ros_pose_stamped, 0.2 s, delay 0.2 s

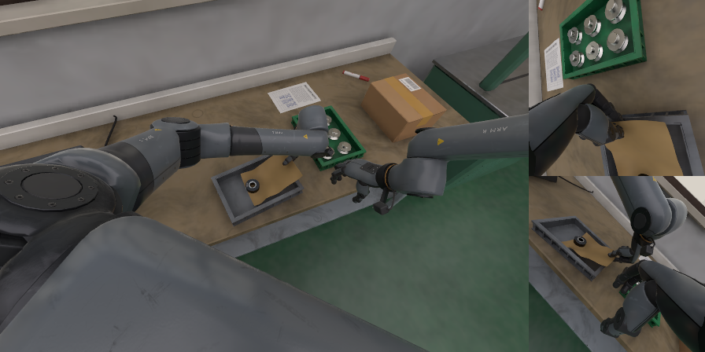R 484 -65 968, 0 1 -100, 52 85 1, 60, tips 17 8 124, 27 85 125, 6 85 125, -16 85 121. L 561 137 884, -46 35 -81, -87 1 50, 0, tips 13 -38 124, 24 -49 124, 6 -45 63, -14 -43 57. Camera 112 28 1545, 47 21 -86, 41 -91 0
right_pose: {position: {x: 0.4840, y: -0.0651, z: 0.9680}, orientation: {x: 0.272, y: 0.962, z: 0.007, w: 0.000}}
right_gripper: {position: 0.0601}
right_thumb: {thumb_x: 0.0170, thumb_y: 0.0084, thumb_z: 0.1238}
right_index: {index_x: 0.0270, index_y: 0.0849, index_z: 0.1249}
right_middle: {middle_x: 0.0056, middle_y: 0.0851, middle_z: 0.1247}
right_ring: {ring_x: -0.0160, ring_y: 0.0851, ring_z: 0.1211}
left_pose: {position: {x: 0.5606, y: 0.1372, z: 0.8842}, orientation: {x: 0.636, y: -0.709, z: -0.300, w: 0.059}}
left_gripper: {position: 0.0000}
left_thumb: {thumb_x: 0.0132, thumb_y: -0.0377, thumb_z: 0.1240}
left_index: {index_x: 0.0236, index_y: -0.0486, index_z: 0.1243}
left_middle: {middle_x: 0.0056, middle_y: -0.0452, middle_z: 0.0632}
left_ring: {ring_x: -0.0136, ring_y: -0.0432, ring_z: 0.0566}

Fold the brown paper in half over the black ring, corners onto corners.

right_pose: {position: {x: 0.4838, y: -0.0651, z: 0.9681}, orientation: {x: 0.272, y: 0.962, z: 0.007, w: 0.000}}
right_gripper: {position: 0.0600}
right_thumb: {thumb_x: 0.0170, thumb_y: 0.0082, thumb_z: 0.1238}
right_index: {index_x: 0.0270, index_y: 0.0847, index_z: 0.1249}
right_middle: {middle_x: 0.0056, middle_y: 0.0846, middle_z: 0.1247}
right_ring: {ring_x: -0.0163, ring_y: 0.0848, ring_z: 0.1211}
left_pose: {position: {x: 0.5866, y: 0.1150, z: 0.8906}, orientation: {x: 0.637, y: -0.709, z: -0.298, w: 0.057}}
left_gripper: {position: 0.0005}
left_thumb: {thumb_x: 0.0181, thumb_y: -0.0536, thumb_z: 0.1190}
left_index: {index_x: 0.0227, index_y: -0.0343, index_z: 0.1178}
left_ring: {ring_x: -0.0135, ring_y: -0.0432, ring_z: 0.0566}
